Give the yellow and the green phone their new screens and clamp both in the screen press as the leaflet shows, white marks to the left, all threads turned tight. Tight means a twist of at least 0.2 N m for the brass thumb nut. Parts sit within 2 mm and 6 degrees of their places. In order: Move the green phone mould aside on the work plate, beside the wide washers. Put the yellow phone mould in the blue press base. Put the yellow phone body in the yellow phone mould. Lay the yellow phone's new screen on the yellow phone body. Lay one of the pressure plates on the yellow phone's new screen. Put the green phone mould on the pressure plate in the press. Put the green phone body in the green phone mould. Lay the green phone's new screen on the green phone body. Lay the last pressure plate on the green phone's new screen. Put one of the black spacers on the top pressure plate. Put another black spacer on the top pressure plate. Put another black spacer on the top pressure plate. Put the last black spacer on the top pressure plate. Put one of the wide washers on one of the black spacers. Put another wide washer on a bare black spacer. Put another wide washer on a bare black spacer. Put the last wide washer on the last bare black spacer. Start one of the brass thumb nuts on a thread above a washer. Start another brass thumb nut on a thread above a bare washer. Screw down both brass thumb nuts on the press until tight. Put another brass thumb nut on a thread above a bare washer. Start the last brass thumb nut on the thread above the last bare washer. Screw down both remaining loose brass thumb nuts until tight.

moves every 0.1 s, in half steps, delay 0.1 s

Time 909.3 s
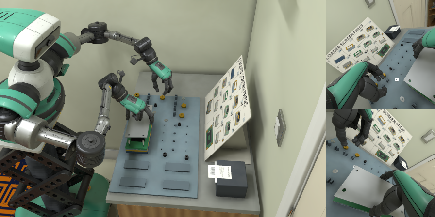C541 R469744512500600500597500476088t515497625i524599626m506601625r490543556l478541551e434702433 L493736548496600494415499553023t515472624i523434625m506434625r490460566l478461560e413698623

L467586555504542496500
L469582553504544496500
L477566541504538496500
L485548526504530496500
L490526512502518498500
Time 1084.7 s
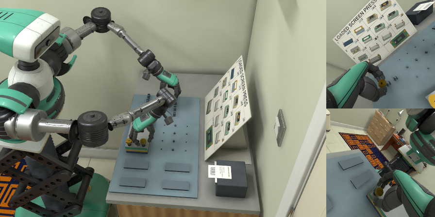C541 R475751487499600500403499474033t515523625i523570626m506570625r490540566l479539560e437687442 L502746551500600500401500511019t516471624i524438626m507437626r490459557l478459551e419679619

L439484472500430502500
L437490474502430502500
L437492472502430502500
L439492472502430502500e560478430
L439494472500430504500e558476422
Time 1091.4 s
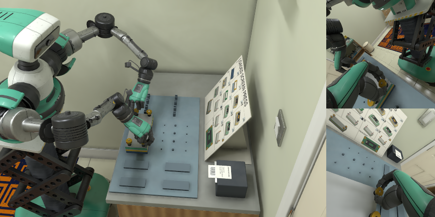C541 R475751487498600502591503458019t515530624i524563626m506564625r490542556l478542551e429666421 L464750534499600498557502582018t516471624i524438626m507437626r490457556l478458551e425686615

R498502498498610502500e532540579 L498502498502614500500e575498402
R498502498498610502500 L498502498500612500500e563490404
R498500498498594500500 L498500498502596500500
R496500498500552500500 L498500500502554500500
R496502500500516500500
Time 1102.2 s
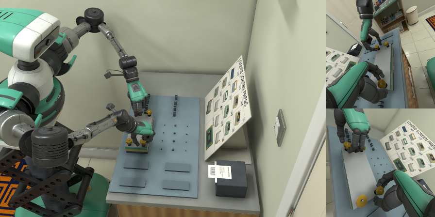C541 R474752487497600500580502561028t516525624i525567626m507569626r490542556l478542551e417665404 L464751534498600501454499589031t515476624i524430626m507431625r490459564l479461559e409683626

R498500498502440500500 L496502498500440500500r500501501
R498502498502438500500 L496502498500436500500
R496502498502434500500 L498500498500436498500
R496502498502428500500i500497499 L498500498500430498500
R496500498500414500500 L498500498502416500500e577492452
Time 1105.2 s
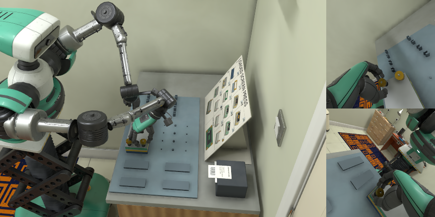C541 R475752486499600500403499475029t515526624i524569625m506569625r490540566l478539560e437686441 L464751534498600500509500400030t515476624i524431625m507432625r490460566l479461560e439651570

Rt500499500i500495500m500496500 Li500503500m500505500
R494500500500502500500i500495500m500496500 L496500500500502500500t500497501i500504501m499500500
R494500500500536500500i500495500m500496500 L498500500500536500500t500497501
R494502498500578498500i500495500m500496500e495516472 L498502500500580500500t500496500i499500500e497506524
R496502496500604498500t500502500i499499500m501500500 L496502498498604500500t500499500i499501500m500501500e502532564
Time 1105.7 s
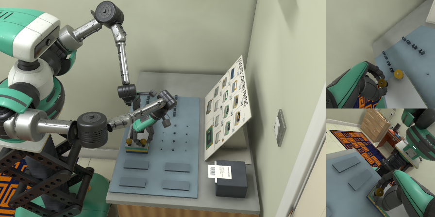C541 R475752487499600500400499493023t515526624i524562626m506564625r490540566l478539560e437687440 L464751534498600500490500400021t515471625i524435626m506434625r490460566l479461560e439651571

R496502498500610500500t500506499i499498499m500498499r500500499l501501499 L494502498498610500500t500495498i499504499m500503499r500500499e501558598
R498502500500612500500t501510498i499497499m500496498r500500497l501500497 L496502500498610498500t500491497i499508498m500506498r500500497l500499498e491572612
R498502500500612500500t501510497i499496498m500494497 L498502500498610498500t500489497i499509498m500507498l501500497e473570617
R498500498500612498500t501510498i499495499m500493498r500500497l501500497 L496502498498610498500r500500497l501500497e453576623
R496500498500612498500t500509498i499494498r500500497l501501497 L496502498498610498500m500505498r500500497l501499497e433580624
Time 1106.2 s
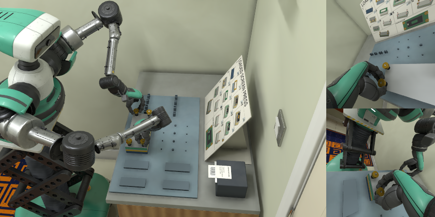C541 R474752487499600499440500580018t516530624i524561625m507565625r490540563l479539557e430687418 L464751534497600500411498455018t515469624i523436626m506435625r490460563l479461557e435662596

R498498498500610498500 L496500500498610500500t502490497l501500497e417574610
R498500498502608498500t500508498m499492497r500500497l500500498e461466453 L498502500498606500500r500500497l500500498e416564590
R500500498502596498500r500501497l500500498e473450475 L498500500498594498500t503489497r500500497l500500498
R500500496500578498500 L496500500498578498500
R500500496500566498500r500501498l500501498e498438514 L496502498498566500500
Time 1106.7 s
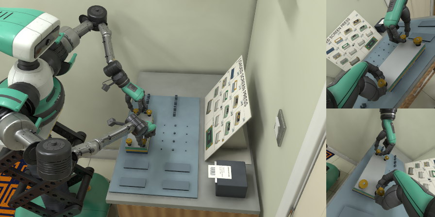C541 R474752487498600500529501596018t516530624i524561625m506565626r490540559l479540554e418678401 L464751534498600501411498545018t515470624i523437626m505436625r491460559l479460554e414679623

R498500496500564498500 L498500498498562500500i499506498r499499498l500499498
R498500496498560498500e505460520 L496500498498560500500
R498502496498558500500r500501499l500501499e508506506 L496500498498558500500
R498502494498558500500 L496500498500556500500t501489497i500505498m501503499r500499499l500499499e522502487
R498500494498562498500 L496500498500562500500t501492498i500504499m501502500r500498499e528514485
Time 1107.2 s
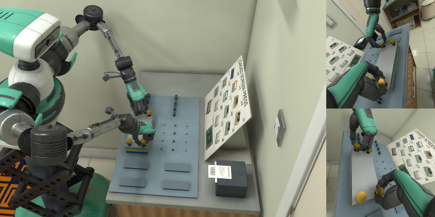C541 R474752487497600501575502566018t516531624i524561625m506565626r490541557l478541552e417665404 L464751534498600500447499585018t516470624i523437626m505436625r490459557l479459552e408680626

R498500494498572498500t498507498r500501499e527520521 L494502498500572500500t500491498
R498500494498582498500 L494500496498582500500
R498502494496594498500 L494500496500594500500t500490497i499506498m500504498
R498500494496604498500e552506575 L496500496500604500500t501488496
R498502494496610500500 L494500496498610502500
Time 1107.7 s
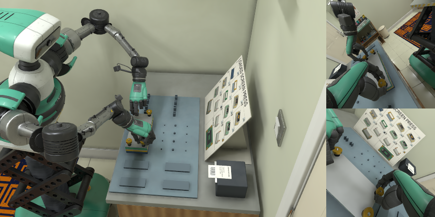C541 R475752488498600502599503490018t516530624i524562625m506565626r490542556l478541551e425669413 L464751534499600501527500596018t516470624i524437625m506436625r490457556l478459551e419683619

R498500494496612500500e551518593 L494500498498612502500t501489497
R496500494496612500500 L494500496500612502500
R494500494496612500500e536532585 L494500496502612500500e578502406
R494500494496612500500 L494500498502612500500
R494500496496610500500 L494498498502610500500e558498408
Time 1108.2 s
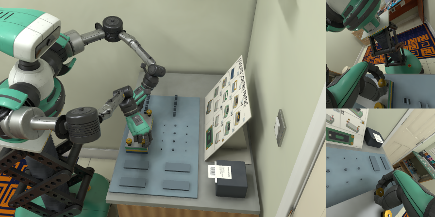C541 R475752487499600502552502415018t516529624i524560625m506563625r490542556l478541551e434672430 L464751534499600499593501537018t517470624i524437625m506437625r490457556l478459551e434684605

R492500496498578502500 L494498498502580502500
R492500496498536502500t498510497i499496499m500495498r499501500 L494498498502536500500
Lt498488497
L494500500502502498500
R492500498500498500500 L494500500
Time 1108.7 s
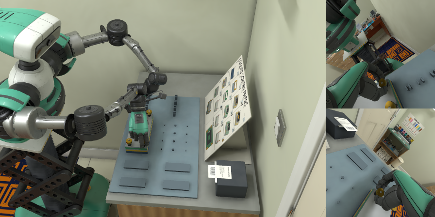C541 R476752487499600501508501400018t515529624i524560625m506563625r490543556l478541551e437678439 L464751534498600499600502492018t518470624i524436625m506437625r490457556l478459551e441683595

Rt498509498 Lt497490497i499505499m500502500
Rt499504499i500498499m500498499 Lt499495499i499502500m500501500
R492500498500498500500t500499500i500501500m500501500 L494500500502498498500t500501500i500499500m500500499
R492500498500466500500t500499500e498490494 L494500500502468498500m500499500
R492500498500422500500t500498500i500502500m500502500e491476470 L494500500502424500500t500501500i500498500m500498500
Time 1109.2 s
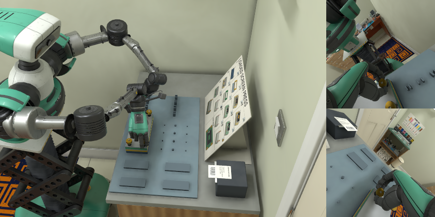C541 R475752487499600502511502401021t516527624i524561625m506564625r490543556l478541551e436678439 L464751533498600499600501494021t518472625i524435626m506437624r490457556l478459551e441683594

R494500500500396500500t499498500i500502500m500503500e485472450 L494500502502398500500t500502500i500498500m500497501
R494500500500388500500t499497500i500504500m500504500 L494500504502390500500t501502500i500496500m500496500
R494498500500388500500m500503500e470478427 L494500504502388500500e450502563
R494500500502388500500t500499500 L496502502502388500500t501501500
R494500500502388500500t500501500i500504500m500501500r500499502l500500501e458490417 L496502502500388498500t500500499
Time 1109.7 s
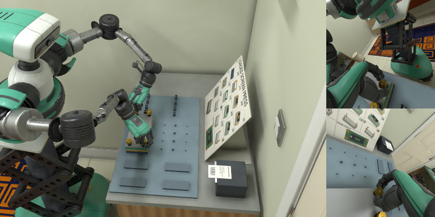C541 R475752487497600501587503450029t515523624i524565625m506568625r490543556l478541551e431670425 L464751533498600500564501577029t518476625i524431626m506432625r490457556l478459551e429684610

R494500498502388498500m500501500r500500504l500499504 L496502502500388498500
R496498498502394498500e458500435 L496500502500396498500e449492535
R496502498502404498500r500500504l500500503 L496502502500406500500t499500500r500502502l500501502
R496500498502414500500r501497504l501499504 L496500502500416500500t498500501m500499501r500502506l500502505
R496500498502426500500r500497504e488482492 L496502500500428498500r500500505l500501504e492500502
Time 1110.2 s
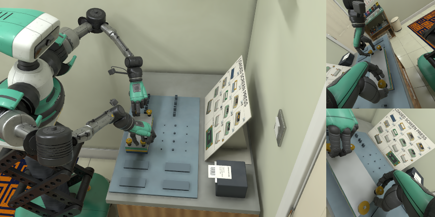C541 R474752487497600500591503540030t515524624i524569625m506569625r490542561l478541555e419668406 L464751534497600500475499597029t518476624i524431626m506432625r490459557l478459552e412683624

R498500498502434500500r500498503l501499503 L496500498502436498500t498500500m500499500r500500503
R498500500502440498500r500500502e504510500 L496502500502440500500r500500502l501500502
R498500500502442498500e506548488 L498502500500440500500r500500502
R498502498502440500500 L496502498500438500500r500500502l500500502
R498504498502436500500r500500501 L496502498502436498500r500500502l500500502
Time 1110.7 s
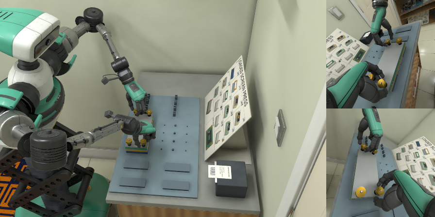C541 R474752487498600499554502584030t515524624i524569625m506569625r490540565l479539559e416668402 L464751534497600500426498567030t515476624i524431626m506431625r490459563l479460557e408683626

R496502500502432500500 L498500498502434498500r500500502
R496500500502418500500 L498500500500420500500
R496500500502404500500e547558549 L498502500500404500500r500501501l500500501
R496502500502394500500 L498504500502396500500r500501501e600492421
R498502500500390500500 L500502500504392500500
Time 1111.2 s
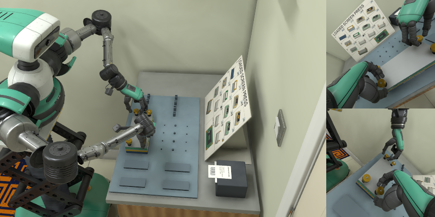C541 R475752486499600500483500599030t515524624i524569625m506570625r490540566l479539559e421683404 L464751534498600499400498500030t515476624i524431626m506431625r490459565l478460559e419683620

R498500502500388500500 L500500500504388500500l501501501e593504395
R496502502500388500500e557518617 L496502498502388502500e577506400
R496500500500388500500 L494502498502390502500e561482400
R496498500498390500500 L496500498502392502500e546452407
R494500500496416500500 L496498500504416502500e530456425
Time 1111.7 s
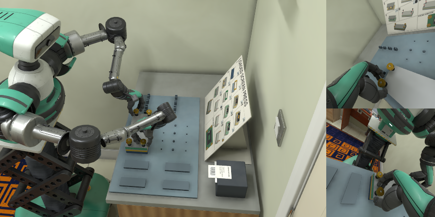C541 R475752486499600502407498538030t515524624i524569625m506570625r490540566l479539559e434688426 L464752534499600499447498415030t515476624i524431626m506431625r490460566l479461560e439681596

R496500500496448498500 L496498500502446502500e515470456
R496502498498466498500 L496502500500466502500e509484470
R496498500498470498500 L498500500500470502500e507484472
R496502498498470500500 L496502500500472502500e507488472
R496502500498470500500e503508536 L494502494500474502500e500432442
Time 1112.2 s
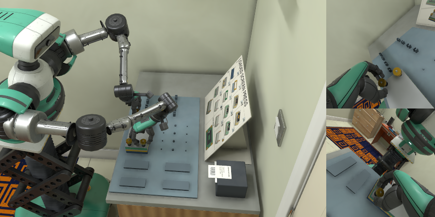C541 R475752486499600501400499491030t515524624i524569625m506570625r490540566l479539559e437687439 L464751534498600500491500400030t515476624i524431626m506431625r490460566l479461560e443671585

R496502500500472498500 L496500498500472502500e486384408
R494500498500476498500 L500494502502474500500e482406416
R496498496500486500500 L502494502500484498500e491460454
hold
hold
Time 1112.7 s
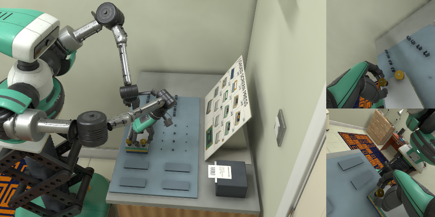C541 R475752486499600501403499475030t515524624i524569625m506570625r490540566l479539559e437686441 L464751533499600500509500400030t515476624i524431626m506431625r490460566l479461560e440652571

hold
hold
R494500498500500498500t500501500m500499500 Lt500499500i499502500
Rt500505500i500496500m500495500 L496500500t500495500i499506500m500504500
Rm500495500
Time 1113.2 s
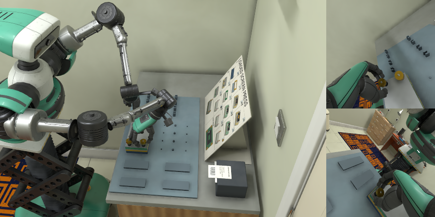C541 R475752486499600501403499475029t516525624i524569625m506569625r490540566l479539559e437686441 L464751534498600500509500400029t515475624i524432626m506431625r490460566l479461560e439652571

R496500500500506500500t499504500i500495500m500495500 L498500500500508500500t500496500i500506499m500504500
R496502500500544500500t499499500i499495500m500495500 L496502500500544500500t500496500i500501499m500504500
R494502498498586500500m500499500 L496502500500586500500m500500501e499510532
R494502496498608500500t500501500i499500500m500498499e489516444 L496502498500606500500t500499500i500502500m500500499e502538570
R496502498500612498500t500506499i500499499m500496498r500500499 L496502498498610500500t499495498i499505499m500502499r500500499l500500499e499562600
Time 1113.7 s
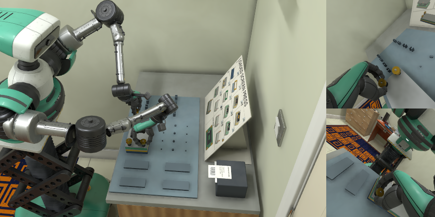C541 R475752486499600499403499526022t515526625i523562625m506565626r490540566l479539559e435688432 L464751534498600500458499409021t516470625i524434626m506434626r490460566l479461560e438654579

R498500500500612498500t501511498i500497499m500494498r500500497l500500498 L498502500498610500500t500492497i499508498m500505497r500500497l500500497e485562610
R496500500500612500500t501512497i500495499m500493497 L498502500498610498500t501490497m500506498l501500497e467564617
R496500498502612500500m499492497r500500497l501500497 L496502498498610498500r500500497e449570619
R498500498502610498500r500500497 L496500498498610498500r500500497l501499497e429582620
R498498498500610498500m499491497r500500497l501501498 L496500500498608498500e417572606
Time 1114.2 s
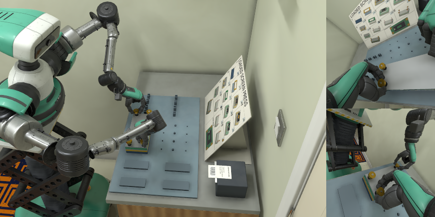C541 R474752487498600499462500592018t515531624i524562625m506565626r490540563l479540556e427687412 L464752534497600500403497478019t514469624i524436625m506435625r490460562l479461557e431667604

R498498498500606498500r500500497l500501498 L498500500498604498500r500500497l500500498
R498498498500590498500r500500497l500500498e477448481 L498500498498590498500i499505499r500500497l500500498
R498498498500574498500i499495499l500500498 L498500498498574500500
R500498498500566498500i499495498r500501498l500501498e500432518 L496500498498566500500
R498500496500564498500e505440524 L496500498498564500500t502489497m500504499r500499498l500499498e500498500
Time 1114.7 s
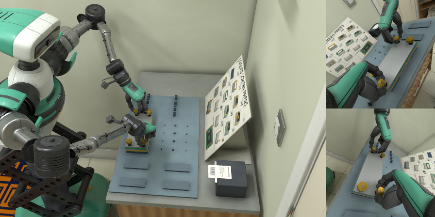C541 R474752487497600500547501588017t516531624i524562625m506565626r490540558l479540553e417670402 L464751534498600501421498561019t515470624i523437625m506436625r491460558l479460553e410678625

R498500496498560498500e507464522 L496500498498560500500
R498500496498560498500t498508497r499501499l500501498 L496500498500558500500
R498500496498560498500e512498514 L496502498500558500500r499499499l500499499e522510489
R498498496498566498500 L496500498500566500500e530524485
R498498496498576498500t498508498i498494498m500491496r500501499 L496502498500576500500e541532479
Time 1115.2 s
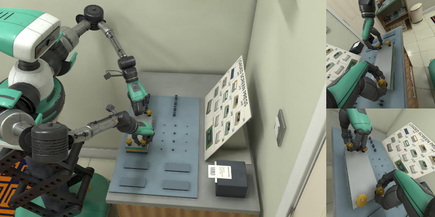C541 R474752487497600500583502555018t516531624i524562625m506565626r490541557l478542551e417664405 L464751534498600501459499591019t516470624i523437625m506436625r490459556l478459551e409679625

R500498496498586498500 L494500498498586500500r500498500
R500500496498596498500 L494500498498596502500
R498500494496606498500e550514575 L494500496500606502500
R498498494496612498500 L494500496498612500500
R498498494496612498500e546520589 L494500498498612500500
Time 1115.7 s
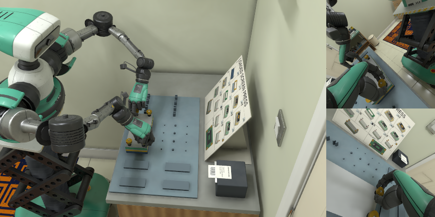C541 R475753488498600502596503474018t517530624i524562625m506564626r490542556l478542551e426667415 L464751534499600500542500591019t516470624i523437625m506436625r490457556l478459551e421684618

R496498494496612500500 L494500498500612502500
R496498494496612500500t497510497m500493497r500501500e534534583 L494500496502612500500e576502406
R494500494496612500500 L494500496502612500500t499490498r500500499e567492404
R494498496496604500500 L494500498502604500500
R492496496498566502500t498511497i499497499 L494500498502566500500e534496439
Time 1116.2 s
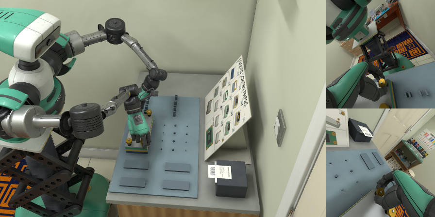C541 R476753487499600502528502404018t515529624i523561624m507563625r490543556l478542551e435673436 L464751534498600499599502512019t517471624i524437625m506437625r490457556l478459551e438684600

L494500498502526500500t498489497m500502499
R492498498498504500500
hold
hold
Rt499508498i500498499m500495498 Lt498492498i500504499
R492496496500492500500t500503500i500499500m500498500 L492500500502492498500t499497500i500501500m500501500
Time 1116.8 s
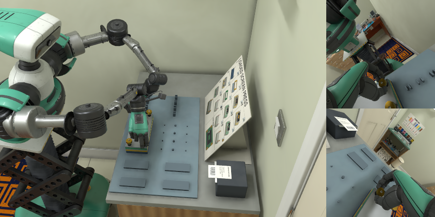C541 R476753487499600501508501400018t515529624i523561624m507563625r490543556l478542551e436677440 L464751534498600499600502492019t517470624i524436626m506437625r490457556l478459551e441683594

R492496496500454500500t500499500i500501500m500501500e496486486 L492500500502454498500t500501500i500499500m500499500
R492498498500414500500t500499500i500501500m500501500e489474466 L492500500502414498500t500501500i499498500m500498500
R492500500500392500500t499499500i500502500m500503500e483472446 L494502502502394500500t500501500i500498500m500497500
R494500500500388500500t499499499i500503500m500503500e476474435 L494502504502388500500t501501499i500497500m500497500
R494500498500388500500t499497500i500504500m500504500 L494502504502388500500t502501499i500496500m500497500
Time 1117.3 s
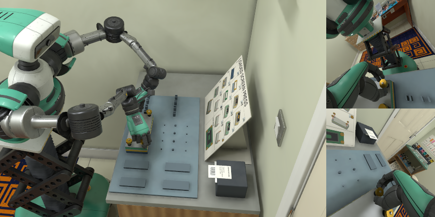C541 R475752487498600502556502417023t516527625i524563625m507565626r490543556l478542551e434671432 L464751533499600500591501542025t516474625i524434626m506435625r490457556l478459551e435683603

R494498500500386500500e464486421 L496502504502388500500i500497500
R494500498502386500500t500499500m500503500r500499502l500499501 L496502502500388500500e439498554
R496500498502390498500i500502501r500498504l501497503 L496500502500390498500
R496498498502398498500r500499503l500499504 L496500502502398498500
R494504498502406500500r500499506l500499503 L496504502502408498500t499500500r500501502l500501502
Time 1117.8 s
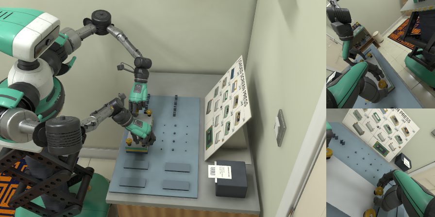C541 R475752487497600500600503504030t515524624i524567625m507569626r490542558l478541552e423666412 L464751534498600500512500599029t518476624i524431626m506432625r490457556l478459551e417683621

R496502498502418500500i500501500l500499506 L498502500500418498500t498500500m500499500r500502506l500502505
R498500498502430498500r500499505e492474504 L496500500498432498500r500501505
R498500498502440498500r500500502 L496500500500442498500r500501503
R498498500502444498500r500500502e504510500 L496502500500444500500t499500500r500500502l501501503
R498500500502444500500e508562482 L496500498500442500500r500500502e518498492
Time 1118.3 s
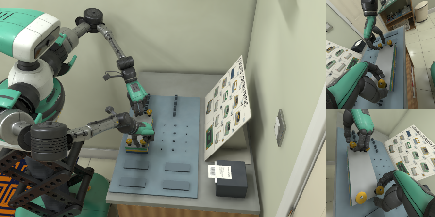C541 R474752487498600500573502568030t515525624i524569626m507570626r490540565l478539559e417662405 L464751534498600500445499584030t516476624i524431626m506431625r490459561l478461555e408684627

R496504498500440500500e509592476 L496502498502440500500r500500502l501501502
R496504496500436500500 L498502498502436500500r500500502l500500502
R496504498502430500500 L498502500500432500500r500500502
R498498502502416500500 L498500500500418498500r500500502
R496500502502402500500e547556551 L496502500502404500500l500499501
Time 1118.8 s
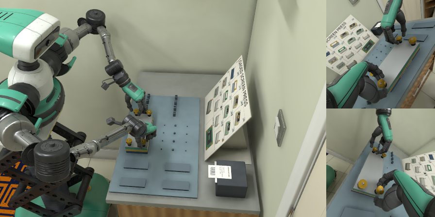C541 R475752486498600499518501598030t515525624i524569626m507570626r490540566l478539559e419682402 L464751534498600499406498534030t515476624i524431626m506431625r490459564l479462559e415685623

R496500500502394500500 L498502498502394500500r500501501e604494417
R498502500502390500500 L500502498504390500500
R498502500500388500500 L498502498504390500500e591508400
R496502502500388500500 L494504500504390502500e575508402
R496500502498388500500 L496502500502390502500e560480406
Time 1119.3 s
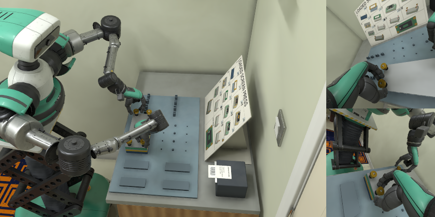C541 R475752486499600501436499577030t515525624i524569626m507570626r490540566l478539559e429688416 L464751534499600499414498450030t515476624i524431626m506431625r490460566l478461560e434685606

R496500500498392500500 L496500498502392502500e546454411
R496500500498420498500 L496498500502420502500e528454431
R496500500496452498500 L496498500502452502500e515472458
R496500498496468498500 L496500500502468502500e509482474
R496500498498472498500 L496500500500472502500e507488476
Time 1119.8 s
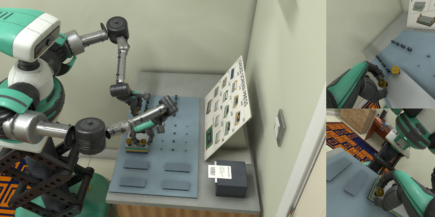C541 R475752487499600501400499505030t515525624i524569626m507570626r490540566l478539559e436688437 L464751534499600500478500403030t515476624i524431626m506431625r490460566l478461560e443676587

R496502498498474498500 L496502500500474502500e507490476
R496500500498474500500 L494502494500476502500e505450456
R496502500500474500500 L494504496500476502500e492390422
R496500498500474500500 L500496500500474500500e479376403
R494500496500480498500 L502492504500478498500e482424426
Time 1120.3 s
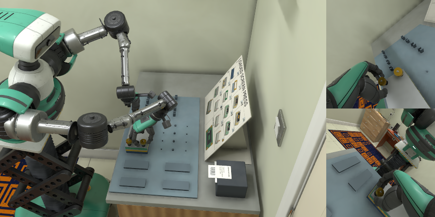C541 R475752487499600501401499483030t515525624i524569626m507570626r490540566l478539559e437688440 L463752533498600500499500400030t515476624i524430626m506431625r490460566l478461560e443663579

Le495480466
hold
hold
hold
hold
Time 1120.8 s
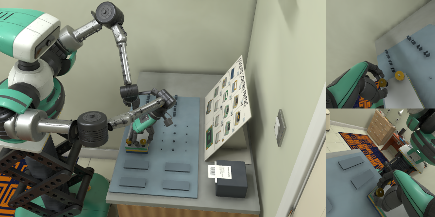C541 R475752487499600501403499474030t515525624i524569626m507570626r490540566l478539559e437687441 L464751534498600500509500400030t515476624i524430626m506431625r490460566l478461560e439651570

Rt500503500i500495499m499495499 Lt500497500i500505499m500503500
Rt500504500i500494500m499494500 L498502500t500496500i500506499m500504500
Rt500504500m500494500 Lt500496500i500506500
R496500500500508500500t500499500i500496500m500495500 L498502500500508500500t500496500i500499500m500504500
R494500500500544500500i500494500 L496500500500544500500t500496500m500504500
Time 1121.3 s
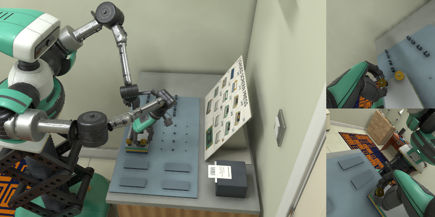C541 R475752486499600501403500474023t515527624i524564626m506565626r490540566l478539559e437687441 L464751534498600500509500400023t515472624i524435625m506434625r490460566l478461560e439651570

R494502498498586500500m500499499e495516470 L496502500500586500500m500499500e501506530
R496502498500608500500t500503500i500499500m500497499 L496502498500606500500t500499500i500502500m500500499e504538572
R498502500500612500500t500508499i499499499m500495498r500500499l501500499 L496502500498610500500t500495499i499505500m500503499r500500499l501500499e501566604
R498502500500612500500t501512497i499497498m500493497r500500497l501501497 L498502500498610500500t500491497i499507498m500506498r500500497l501500497e489582618
R498500500500612498500m499492497 L500502500498610498500t500490497i499507498e469568613
